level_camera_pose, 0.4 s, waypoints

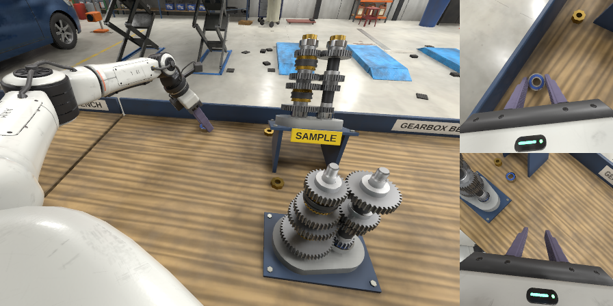R 470 311 203, -20 89 41, 90 0 43, 46. L -87 437 678, 38 89 25, 54 0 -84, 46. Base. Head 40 40. Camera 456, 0 65 76, 100 0 0
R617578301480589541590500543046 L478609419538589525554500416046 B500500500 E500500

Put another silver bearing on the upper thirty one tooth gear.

L480597416538589524554500416036
